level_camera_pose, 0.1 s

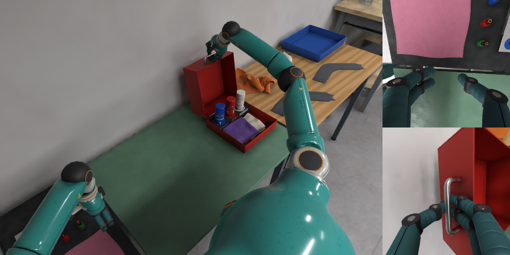R 75 629 1118, -29 75 59, 52 64 -56, 0, tips 0 -4 143, 12 8 146, -12 3 146. L -306 788 390, 0 100 0, -69 0 72, 40, tips 0 29 146, 12 -28 147, -12 -28 147. Base. Camera 948, -2 70 71, 100 2 0
R519657530471575559552564444000t500500500i500500500m500500500 L423697348500600500431500572040t500500500i500500500m500500500 B500500500

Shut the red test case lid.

R519656529471575559552564444000t500507497i500492496m500492496 L423697347500600500431500572040t500501499m500499500
